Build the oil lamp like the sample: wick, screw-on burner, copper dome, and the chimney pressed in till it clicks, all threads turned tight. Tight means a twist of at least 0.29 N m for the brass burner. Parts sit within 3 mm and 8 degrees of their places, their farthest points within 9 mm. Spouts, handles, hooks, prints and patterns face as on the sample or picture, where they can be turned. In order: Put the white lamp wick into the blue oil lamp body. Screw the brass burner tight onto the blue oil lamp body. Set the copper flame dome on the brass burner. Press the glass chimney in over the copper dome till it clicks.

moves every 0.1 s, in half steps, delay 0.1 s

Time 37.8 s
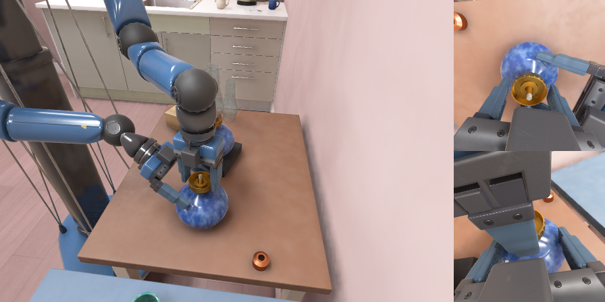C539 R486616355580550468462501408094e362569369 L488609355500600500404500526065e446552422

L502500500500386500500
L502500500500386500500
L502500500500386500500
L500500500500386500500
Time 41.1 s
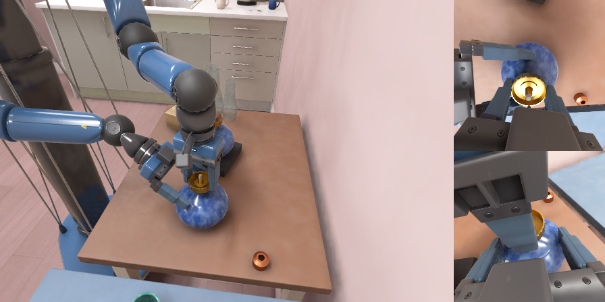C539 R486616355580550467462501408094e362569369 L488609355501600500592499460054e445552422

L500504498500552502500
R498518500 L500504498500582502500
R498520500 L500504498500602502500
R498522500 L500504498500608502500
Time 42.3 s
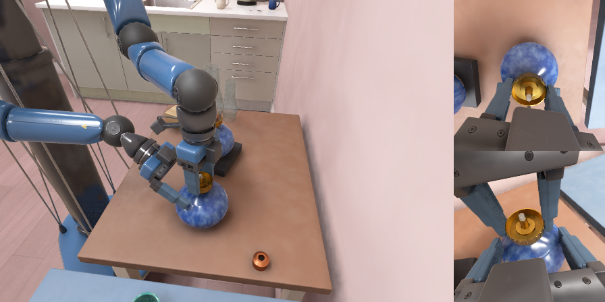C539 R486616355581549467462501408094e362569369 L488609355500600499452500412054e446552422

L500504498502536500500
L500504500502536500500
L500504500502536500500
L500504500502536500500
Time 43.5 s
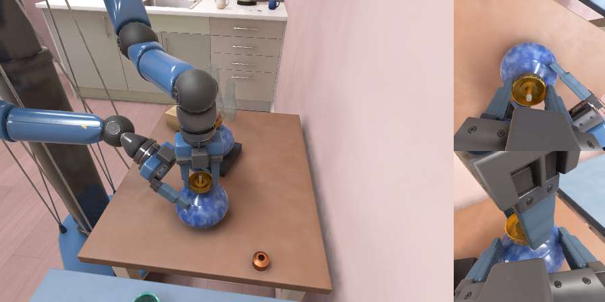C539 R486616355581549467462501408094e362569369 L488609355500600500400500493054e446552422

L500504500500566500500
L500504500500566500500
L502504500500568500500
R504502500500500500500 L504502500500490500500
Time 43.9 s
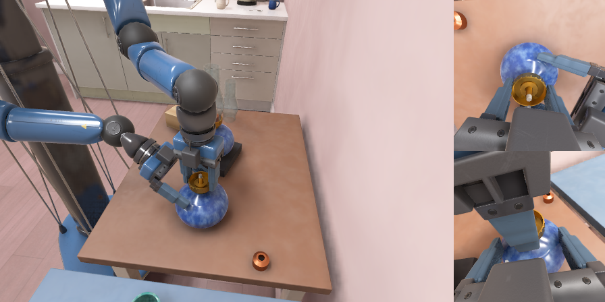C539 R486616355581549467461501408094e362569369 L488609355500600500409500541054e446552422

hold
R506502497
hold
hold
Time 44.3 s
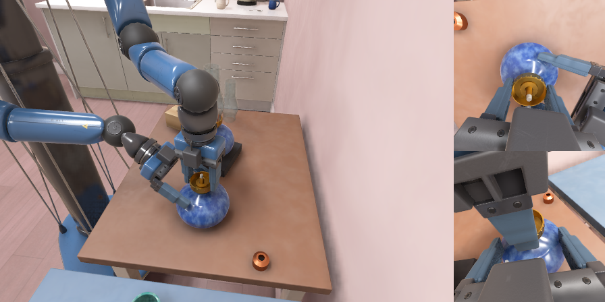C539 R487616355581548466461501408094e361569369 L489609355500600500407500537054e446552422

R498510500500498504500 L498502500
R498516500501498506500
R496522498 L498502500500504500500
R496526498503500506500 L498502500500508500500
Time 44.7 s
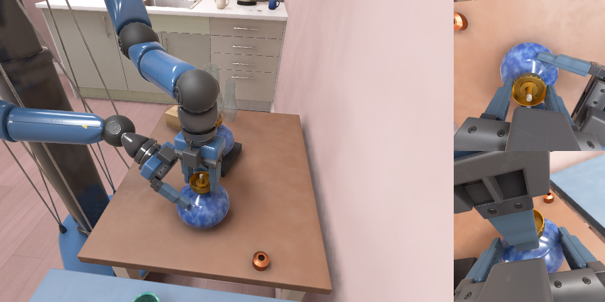C539 R486616355581549467462500407094e362569369 L489609355500600500407500537054e446551422

R496528498 L498502500500512500500
L500502500500512500500
L500502500500510500500
hold
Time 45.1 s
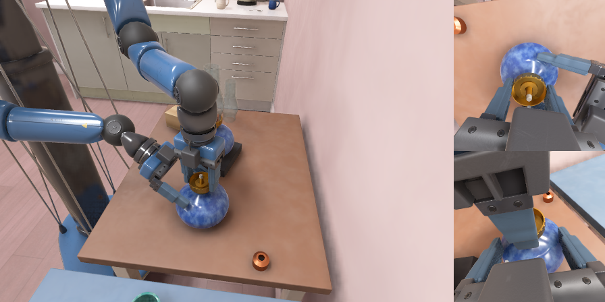C539 R486616356580549466462499408094e362569369 L489609355500600500409500541054e446551422

R500526496505498506500
hold
hold
L502502498500500500500
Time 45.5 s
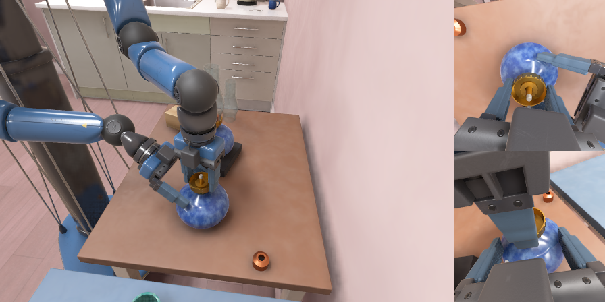C539 R486616356580550467462499408094e362569369 L489609355500600500410500543054e446551422

hold
hold
hold
L504502498
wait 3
R502524496 L504502498500500500517
R502512496 L502502500500502500500
R504502496 L500502500
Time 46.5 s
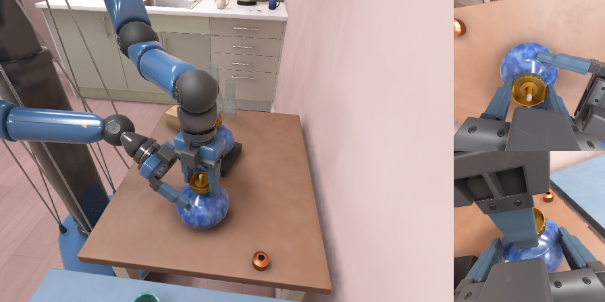C539 R486616356580550467462499407094e362569369 L489609355500600500409500542054e446551422

R504500496 L500500500500502500500
L500500500
hold
R498498500 L500498500
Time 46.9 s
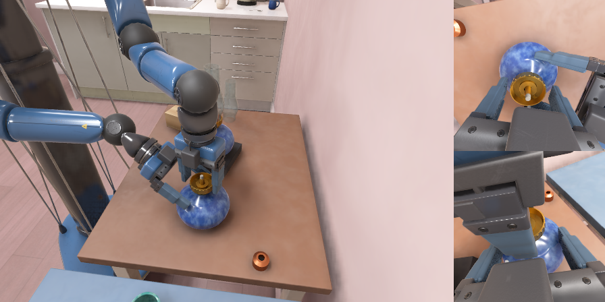C539 R486616355579552468462500407094e362569369 L489610354500600500410500544071e446552422

R498486500 L500486500
R496472500500500502500 L502472502
R490454503503496508500 L509448505500498500500
R490440503505492514500 L519428512500494500500
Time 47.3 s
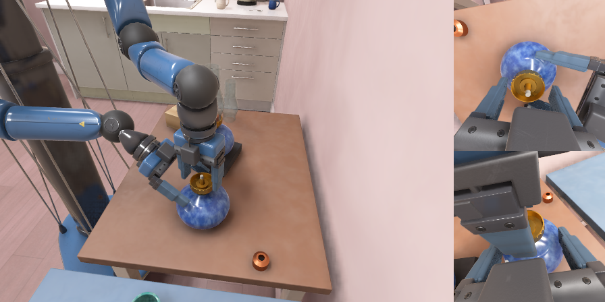C539 R486613355579552468462500407094e361569369 L489606355500600500410500544071e446552422

R517442490508486519500 L547428528498484500500
R552454475508482521500 L577440547496476502500
R581476461506480522500 L592454560494470503500
R594500449504480522500 L593466568494464503500
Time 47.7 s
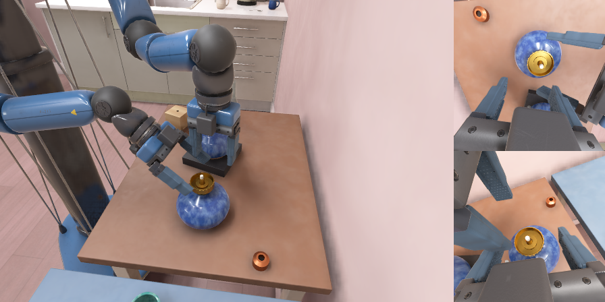C539 R489601353574564479472501404094e367569370 L499591361500600498406500533071e451550423

R591520442504480520500 L585476575494460503500
R581534438502480518500 L580482581494458501500
R566548434501480516500 L566486588494454499500
R558560432501482516500 L557490595494452499500
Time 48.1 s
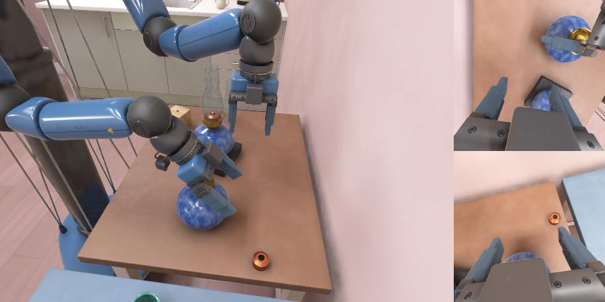C539 R509605340566575492487500401094e393567364 L518585377499600492400500504071e460550431

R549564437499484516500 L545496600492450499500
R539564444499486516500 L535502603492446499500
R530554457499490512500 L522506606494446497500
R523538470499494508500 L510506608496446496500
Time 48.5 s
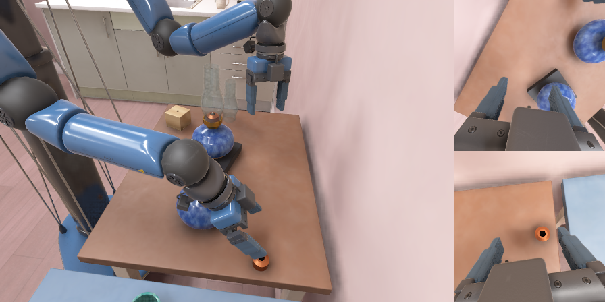C539 R521618326557582501500501400094e414558354 L529584399504599487406499465071e461554443

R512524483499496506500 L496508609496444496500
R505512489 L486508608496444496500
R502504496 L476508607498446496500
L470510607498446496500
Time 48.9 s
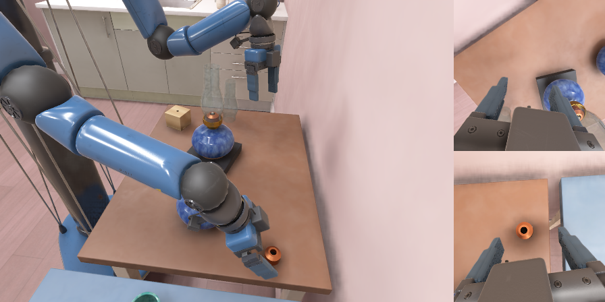C539 R525624321553585502504500400094e423551349 L529586423513598486429499429071e453561455

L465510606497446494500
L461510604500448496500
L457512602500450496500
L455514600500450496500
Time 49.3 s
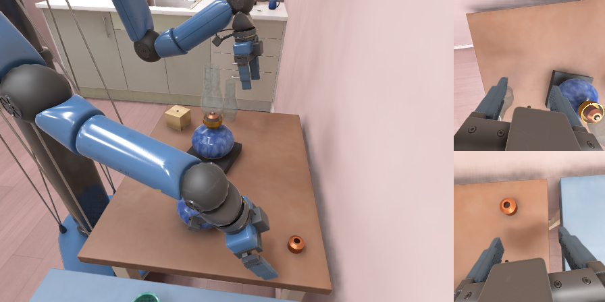C539 R525624321553585502504500400094e423551349 L522588447521597491464499407071e439567464

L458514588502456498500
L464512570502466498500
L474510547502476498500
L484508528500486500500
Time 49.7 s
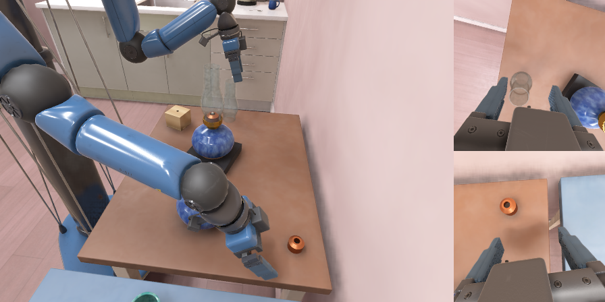C539 R525624321553585502504500400094e423551349 L513591466526597498496499400071e426569468

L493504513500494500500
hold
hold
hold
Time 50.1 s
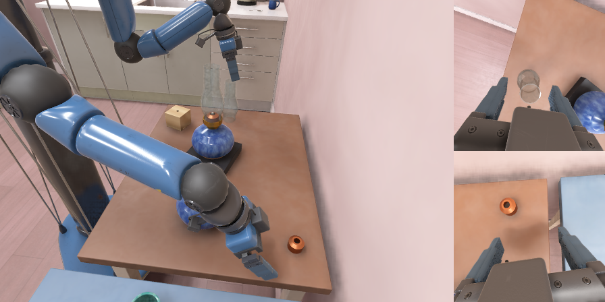C539 R525624321553585502504500400094e423551349 L511592470526597500503500400071e423569468

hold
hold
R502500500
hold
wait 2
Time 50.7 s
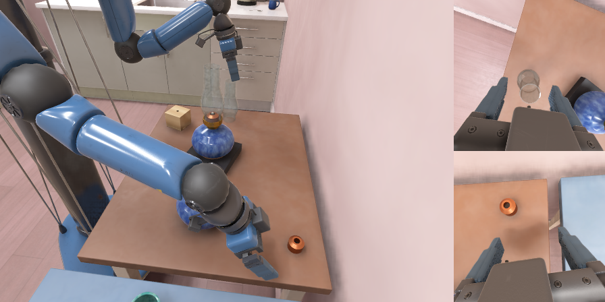C539 R525624321553585502504500400094e423551349 L511592470526597500503500400071e423569468

R496490500 L502488496500502498500
R492476499500500502500 L503472490501504494500
R483456493499500506500 L504452478501506490500
R477436490499502510500 L505438467501508486500
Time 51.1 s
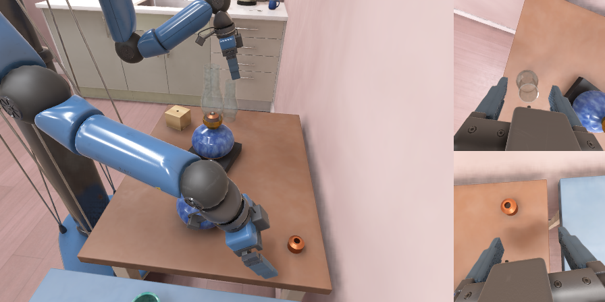C539 R524622321552585502503500400094e422552349 L511589469528596500501500400071e423569468

R473420486501504510500 L507432465499510486500
R470414485501504512500 L507436469499510486500
R475420488499504512500 L506454477499508490500
R481432490499504510500 L503474486499504494500
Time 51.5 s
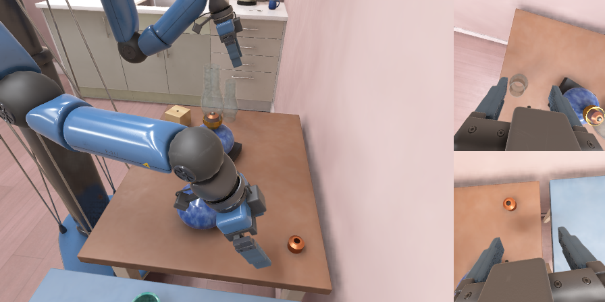C539 R518606318546589501501500400094e418554350 L512575462538592498494500400071e426569467

R487454493501502506500 L501488494
R491472495500500504500
R496486498
hold
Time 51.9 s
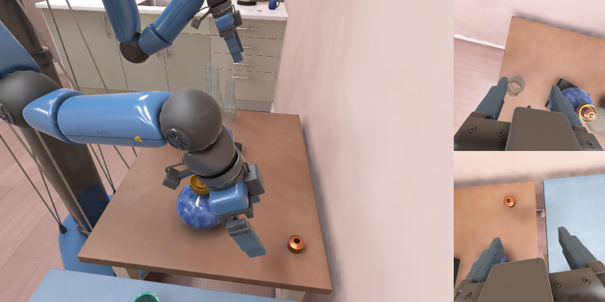C539 R515595317541591500500500400094e419554349 L513571460540591497493500400071e427569467

hold
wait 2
R498500500
hold
L500500502
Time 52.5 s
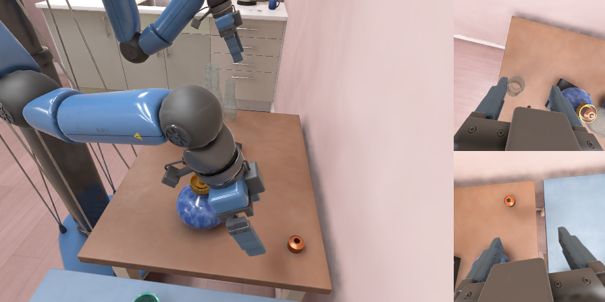C539 R515594317541591500500500400094e419553349 L513571460540591497493500400071e427569467

hold
hold
hold
B501499505
B506497518
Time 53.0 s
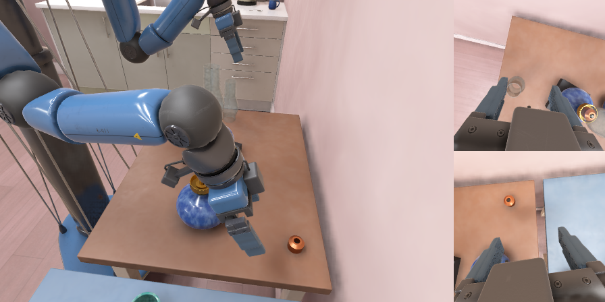C539 R515594317541591500500500400094e419554349 L513572460540591497493500400071e428569467

B512494536
L504500498 B517491550
B520490557
B520490558
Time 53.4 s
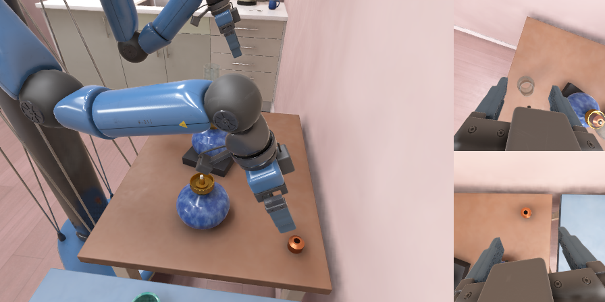C539 R531594329540591505512500401094e430554349 L511571472541591502505500400071e427569468

B517491551
B512493537
B506497520
hold
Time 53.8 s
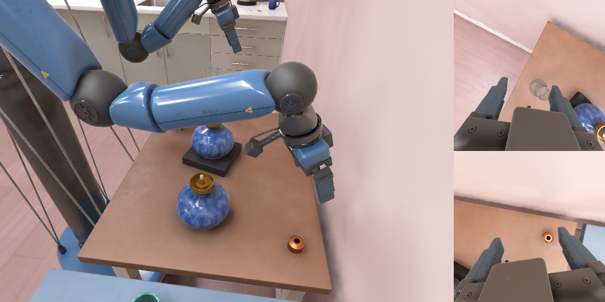C539 R549595345539592510525500403094e447554352 L510572484540592508519500402071e425569468

hold
hold
hold
hold
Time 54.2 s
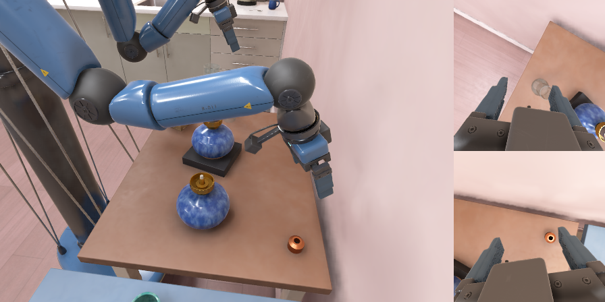C539 R548594346539591510526500403094e447554352 L509571485540591508519500402071e425569469

hold
hold
hold
R498500500500500500472
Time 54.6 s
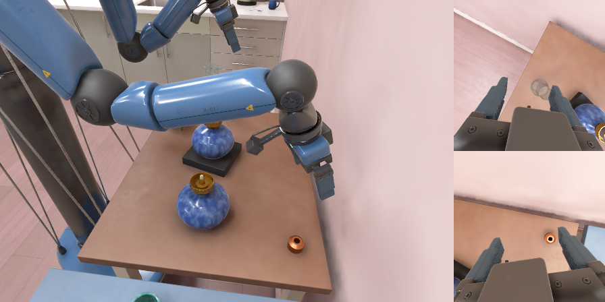C539 R548594346539591510526500403094e447554352 L509572484540591508519500402071e425569469

R497508494500504500500
R499522488500510500500
R498546478500520502500
R497564468498528502500
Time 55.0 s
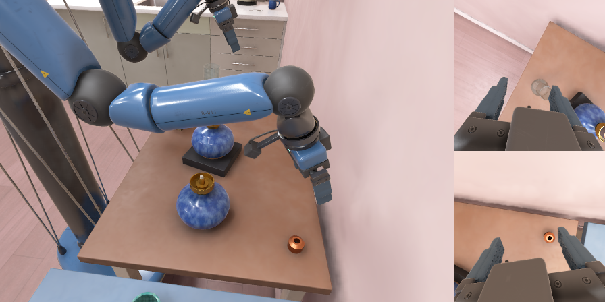C539 R548598344539592508520500402085e447554352 L509571484540591508519500402071e425569469

R494578460498534502500
R492586459500536502500
R492580461500534502500
R495564466500528502500
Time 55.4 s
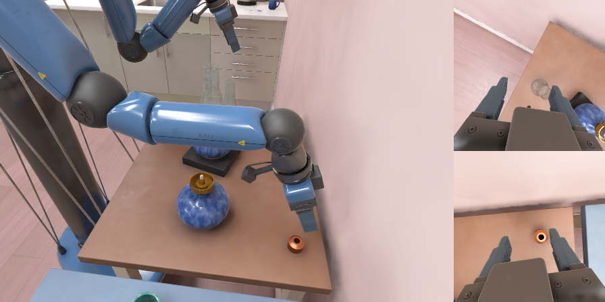C539 R547616336538592498494500400066e446554351 L509571484540591508519500402071e425569469

R498542478500520500500
R497526488500512500500
R497512494
hold
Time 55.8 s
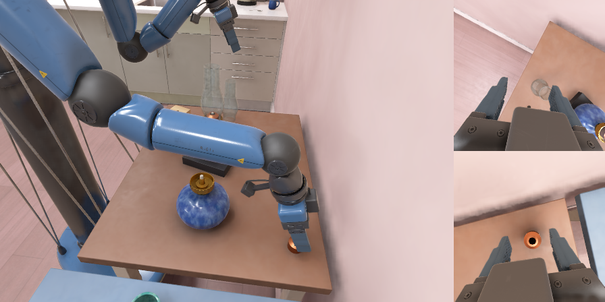C539 R546625331537593493481500402066e448553350 L509571484540591508519500402071e425569469

hold
hold
R498510500498500500500
R498520498
R500528498
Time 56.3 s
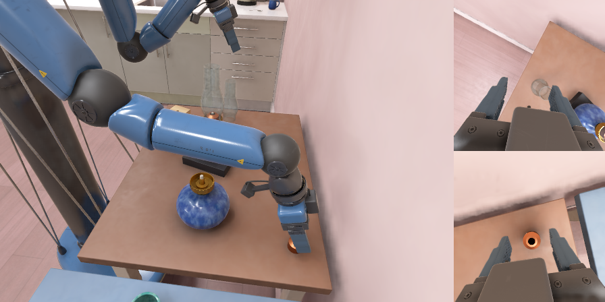C539 R546626331537593493481500402066e448553350 L509571484540591508519500402071e425569469

R500530500
R500524500
R500516500
R500508500
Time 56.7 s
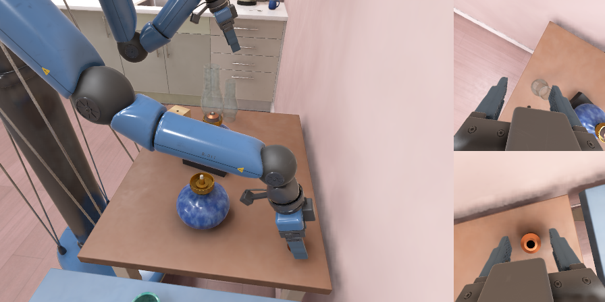C539 R546632331537593492481499402066e450551350 L509571484540591508519500402071e425569469

hold
hold
R500498500500500500464
hold
hold
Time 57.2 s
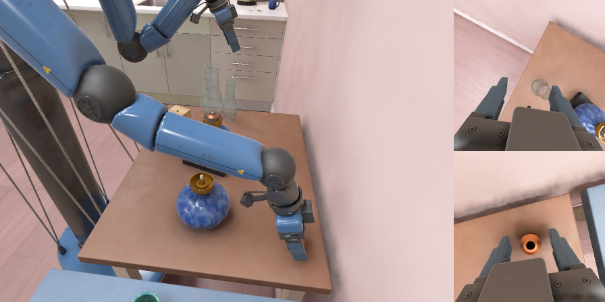C539 R546633331537593492481499402066e451551350 L509571484540591508519500402071e425569469

hold
hold
hold
hold
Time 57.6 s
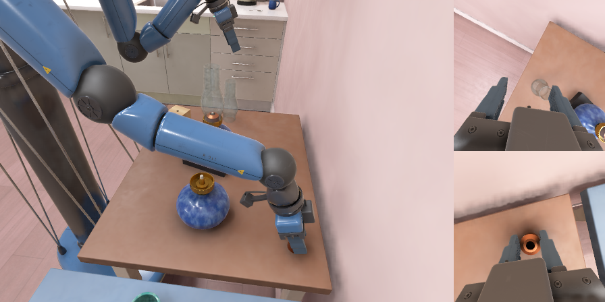C539 R546633331537593492481499402035e451551350 L509571484540591508519500402071e425569469

R500500500500500500494
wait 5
R500488500 L501510492500502502500
R498474500 L503524484499506506500
R486458505 L503544470499510510500
R473448511 L504560457499512512500
